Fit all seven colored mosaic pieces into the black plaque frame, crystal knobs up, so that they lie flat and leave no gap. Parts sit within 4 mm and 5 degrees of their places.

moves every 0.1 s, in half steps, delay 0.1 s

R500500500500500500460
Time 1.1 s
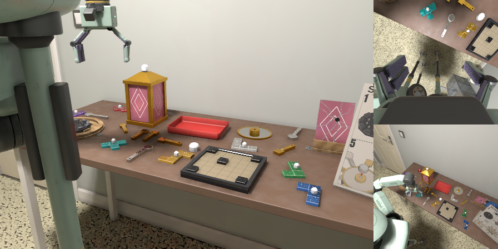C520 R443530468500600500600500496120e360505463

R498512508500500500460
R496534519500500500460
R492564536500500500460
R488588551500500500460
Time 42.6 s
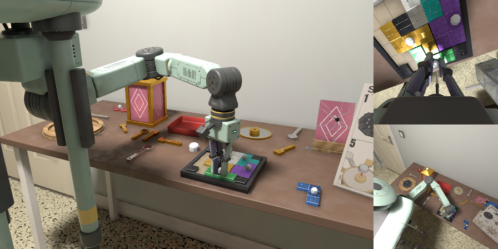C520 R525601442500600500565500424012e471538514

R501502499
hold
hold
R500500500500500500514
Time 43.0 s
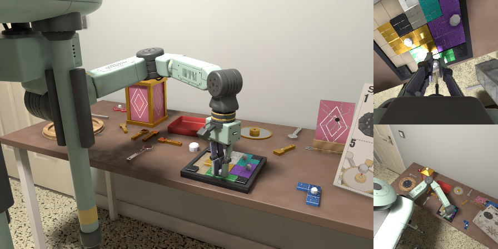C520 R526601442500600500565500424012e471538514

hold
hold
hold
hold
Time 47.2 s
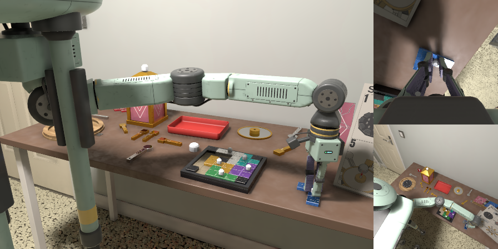C520 R585604423500600500495500400012e502546461

R496446504500496500500
R476434521500478500500
R451444545500458500500
R429458567500442500500
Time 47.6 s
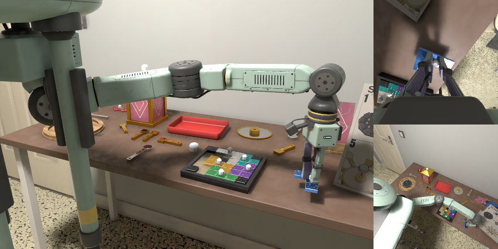C520 R580593427501600500510500401012e500540470

R411472581499432501500
R406486584499430501500
R401496588499428504500
R401500588499430504500
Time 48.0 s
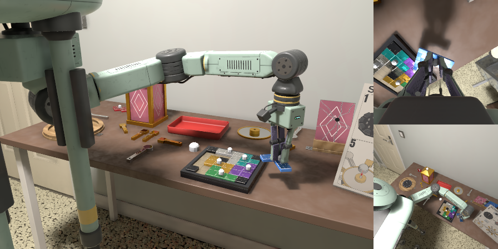C520 R561589444501600500556499417012e487536497

R403500587500430503500
R401500588500428503500
R403500587499428501500e403494584
R407504582499432501500
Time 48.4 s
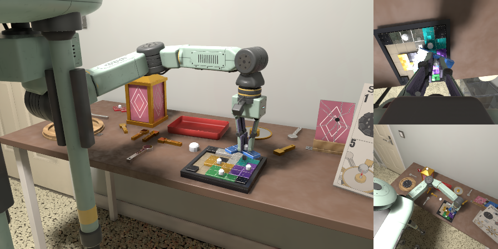C520 R541589462501600500589499455012e468533516

R414510578500436503500
R433516560500450503500
R457520539500466503500
R479514518500482503500
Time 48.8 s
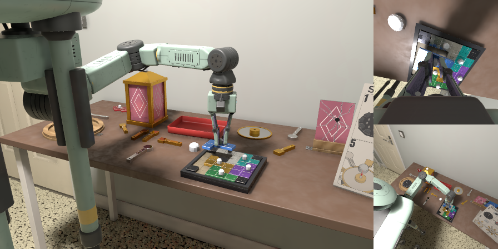C520 R527592475500600500599500489012e452533526

hold
R500500500500498500500
hold
hold
R501518501
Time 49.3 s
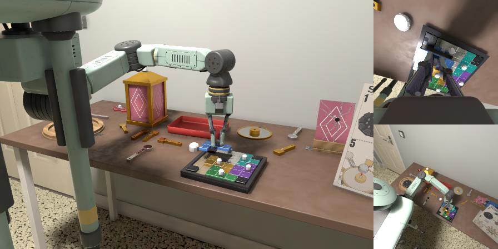C520 R526593476500600500600500493012e451533526

R501536501
R503538500
R501528499
R500518500
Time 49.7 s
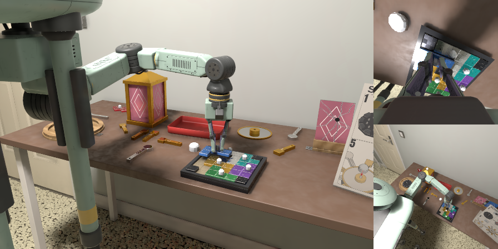C520 R526599476500600500600500493012e452536527

R500514503
hold
hold
hold
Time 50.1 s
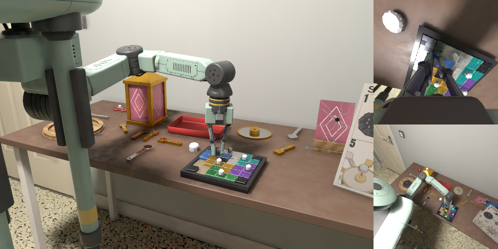C520 R526601476500600500600500493012e452537527

R500500500500500500514
hold
hold
hold
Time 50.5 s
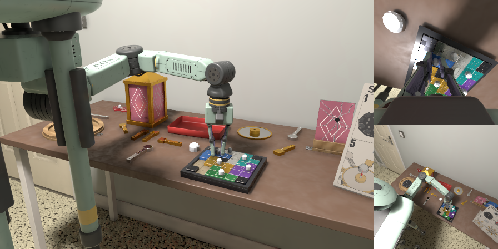C520 R526601476500600500600500493024e452537527

hold
hold
R500498500
R500474500
R497444500
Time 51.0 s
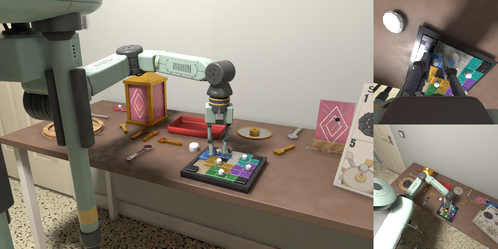C520 R526599476500600500600500493026e451536527

R484418507
R472406514
R460390519
R453380521
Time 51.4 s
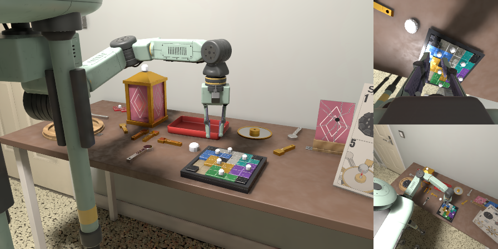C520 R521580479500600500600500493026e445527527

R447378523
R440382530
R426392539
R413406548
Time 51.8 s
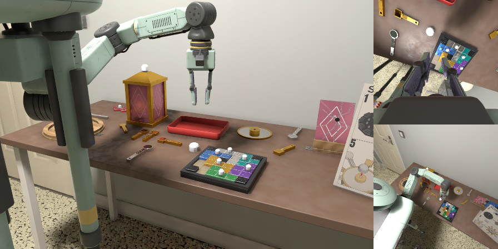C520 R508555485501600500600499493026e432517527

R400428558501498501500
R393448565
R389468575e376504501
R387482582e367502490
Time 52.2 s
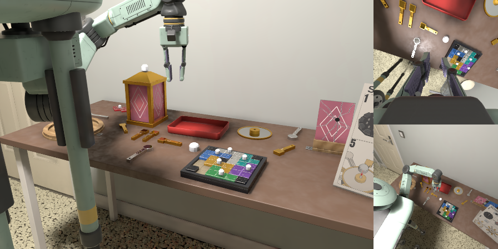C520 R487543498501600500600499493027e409516529

R389492589e360498477
R393498594e367496465
R400502595e383500460
R403502598500498503500e396496454
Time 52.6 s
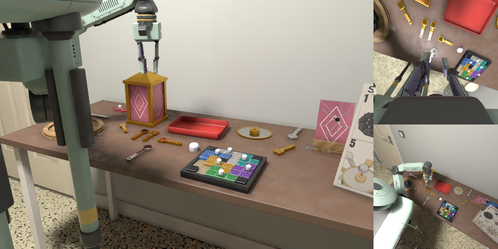C520 R465542516501600500600499493027e381516523

R405500606e411494452
R410500611e430492454
R417502615e452504471
R422502618e468500478
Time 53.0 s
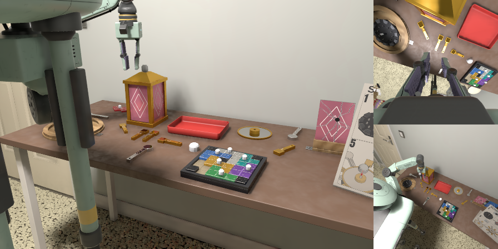C520 R446542539500600500600500494026e367516514

R428502624e485492484
R434500624501498501500e500496497
R439502629e515504513
R445504632
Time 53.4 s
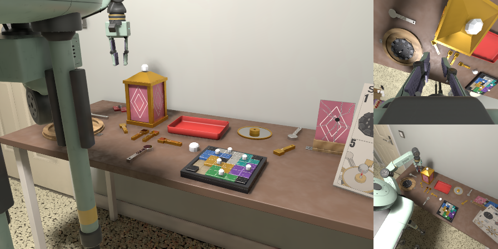C520 R432542564500600499600500495027e366516514

R450512632
R455522634
R463544625503498500500
R469566617
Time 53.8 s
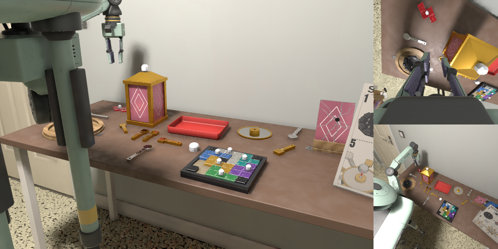C520 R422546591501600498600499495026e377519522

R478590600
R483612586
R488628565
R494634548
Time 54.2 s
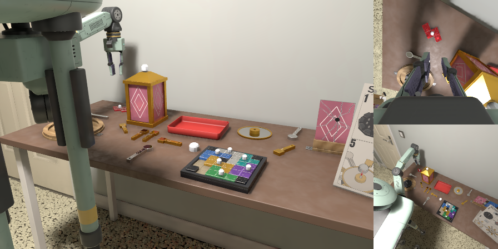C520 R418567609501600499600499496027e384530529

R495632535
R497628531
R498604524
R500572517
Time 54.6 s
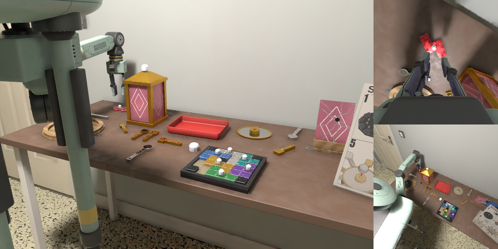C520 R417592615500600499600500496026e385542531

R500536508
hold
hold
hold
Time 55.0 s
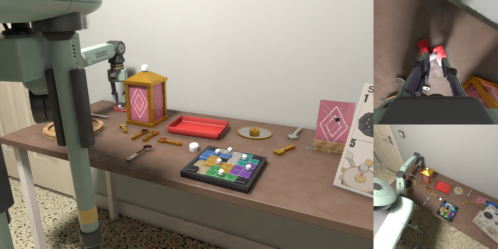C520 R417597616500600500600500496026e385544532

R500500500500498500500
R499502501
R496508507500496500500
R493518510500496500500
R496530507500496500500
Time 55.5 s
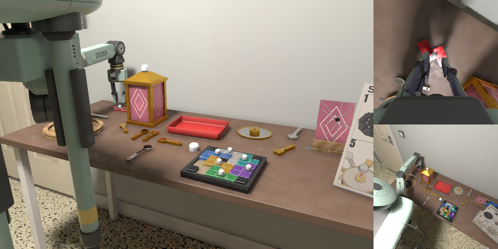C520 R417598617500600500600500498026e386545532

R497538503
R500532500
R500520500
hold
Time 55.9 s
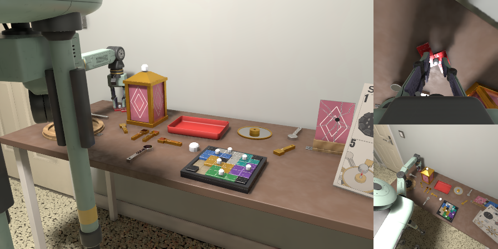C520 R416604617500600500600500499026e386548532

hold
R500504500500500500473
hold
hold
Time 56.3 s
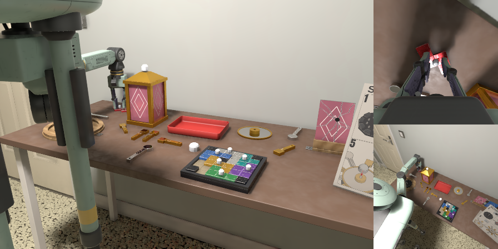C520 R416604617500600500600500499022e386548532

hold
hold
hold
hold
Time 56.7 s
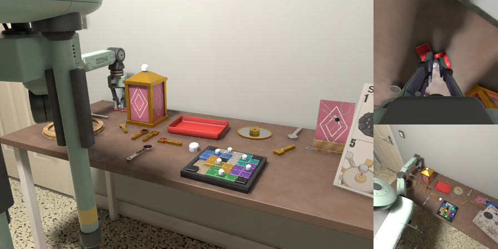C520 R416604617500600500600500499013e386548532

hold
R500486500
R500460500
R501428493500502500500
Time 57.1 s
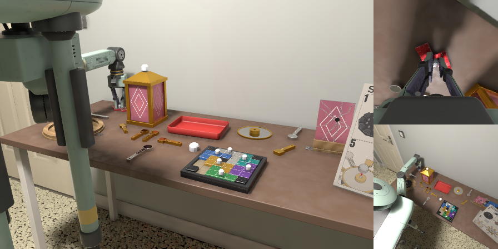C520 R416601617500600500600500499012e386546532

R503410477500506500500
R502396465500510500500
R500384458499512499500
R503374452497512500500
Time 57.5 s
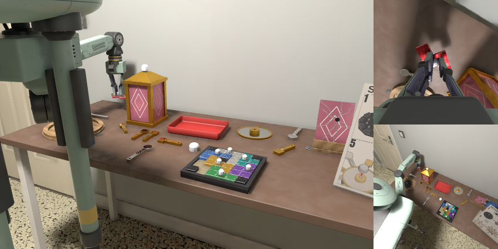C520 R417580611500600501600500493012e381536529

R505376445499512501500
R506380435499514501500
R508388419499514499500
R512402404499514499500
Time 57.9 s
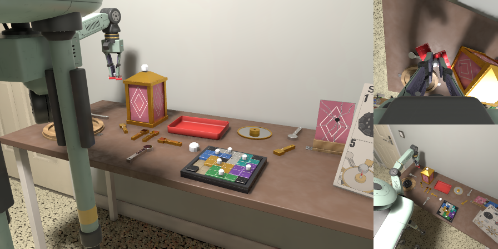C520 R418556598500600501599500484012e375524523

R517422391497512500500
R524444381497512500500
R528464374497514500500
R533480370497514500500
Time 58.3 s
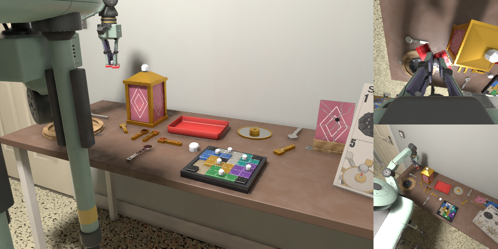C520 R423543574500600502597501474012e365517514

R538490368497514500500
R544498368496512499500
R551500372496512499500
R555500376496512499500
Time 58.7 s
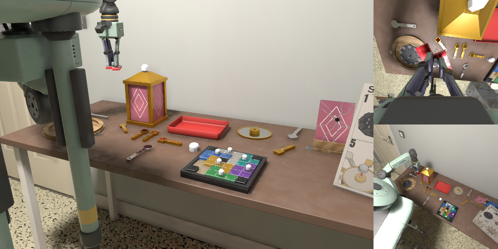C520 R432542547500600501594501466012e358516508

R561500373497514500500
R565500378497514500500
R569500382499514499500e527470505
R575500385497512497500e538462508
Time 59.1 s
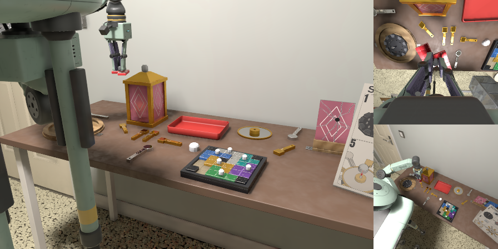C520 R445542522499600501590501456012e361511508

R578500388496512499500e554462515
R583500391496514499500e579482541
R590500392499514499500e604500563
R593500398499512499500e626508569
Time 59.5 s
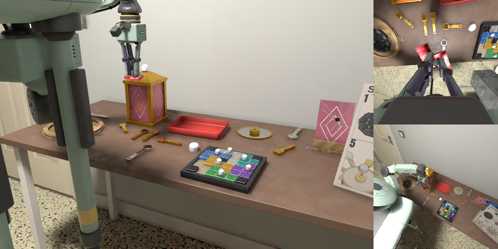C520 R462542499499600501586501448012e377506515

R597500402499512499500e642506560
R602504404497514497500e649500541
R604510406497514497500e658506530
R603524414499514499500e655512516
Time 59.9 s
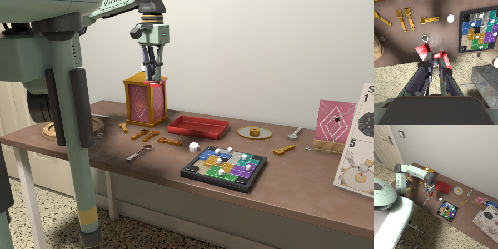C520 R482543479499600501581501441012e407506524

R604544421499512499500e655528507
R596568429499512499500e632532500
R583588442497514497500e605538498
R567606454499514496500e593566507
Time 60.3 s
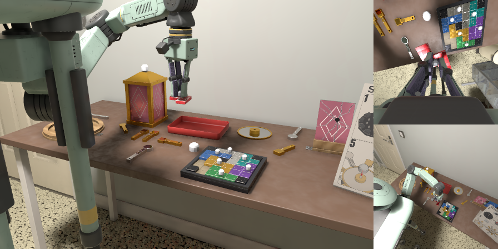C520 R501556465499600500575501433012e436511524

R551620467499512496500e575580511
R540626475499512499500
R533628479499512499500
R524612482499512499500
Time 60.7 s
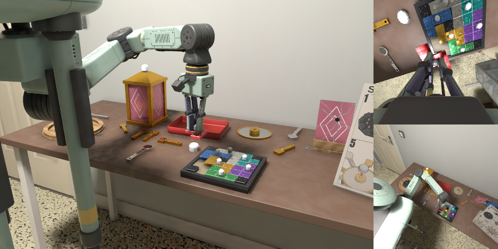C520 R510581459499600500569501427012e449526525

R516582487499508499500
R510548493500506497500
R506520497
hold
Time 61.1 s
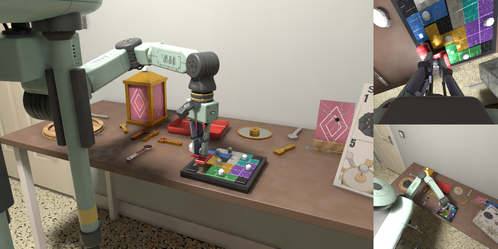C520 R512593457500600500565500424012e453531525

R500500500
hold
hold
R500520500
R500536500
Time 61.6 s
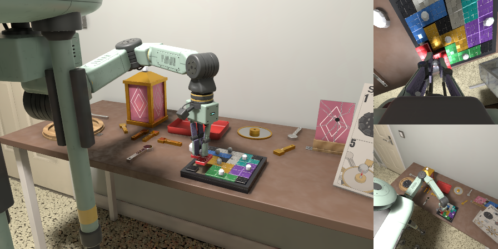C520 R512594457500600500565500424012e453532525

R500538500499498501500
R500528500
R500518500500500500500
R500512500
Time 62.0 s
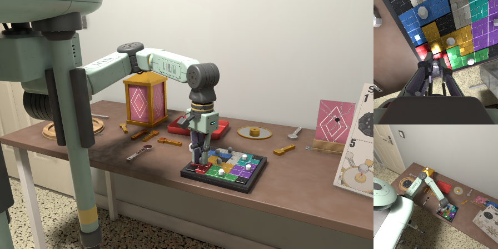C520 R512601457500600500565500424012e453535526

R500506500
hold
R500502500
hold
R500502500500500500529
hold
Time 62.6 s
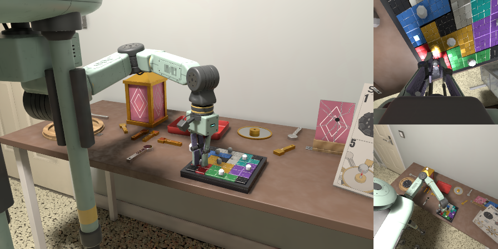C520 R512601457500600500565500424013e453535525

hold
hold
hold
hold
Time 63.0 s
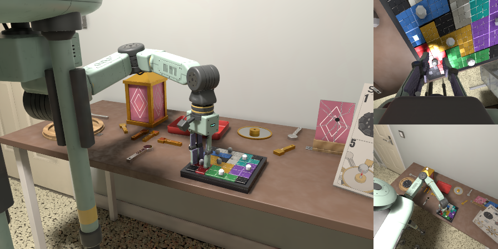C520 R513601457500600500565500424040e454535525

hold
hold
R499498501
R499476501
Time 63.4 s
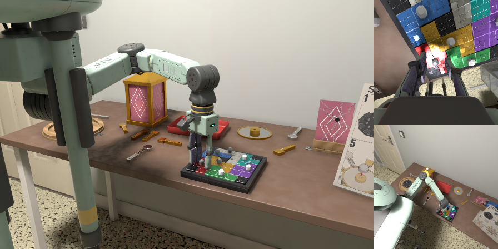C520 R512601457500600500565500424041e453535525

R503446500
R517416500
R531400500
R541388499
